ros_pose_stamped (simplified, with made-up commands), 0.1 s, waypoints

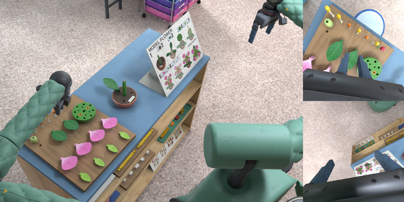R 493 -650 429, 0 0 -100, 0 100 0, 110. L 833 216 156, 17 13 -98, 61 -79 0, 24. Camera -77 450 1293, 48 -42 -77, -60 -80 5
right_pose: {position: {x: 0.4934, y: -0.6505, z: 0.4295}, orientation: {x: 0.000, y: -1.000, z: -0.002, w: 0.001}}
right_gripper: {position: 0.1100}
left_pose: {position: {x: 0.8331, y: 0.2159, z: 0.1564}, orientation: {x: -0.941, y: -0.321, z: -0.102, w: 0.035}}
left_gripper: {position: 0.0237}

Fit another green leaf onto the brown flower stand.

right_pose: {position: {x: 0.4932, y: -0.6506, z: 0.4292}, orientation: {x: 0.000, y: -1.000, z: -0.001, w: 0.001}}
left_pose: {position: {x: 0.8303, y: 0.2686, z: 0.1138}, orientation: {x: -0.980, y: -0.167, z: -0.106, w: 0.019}}
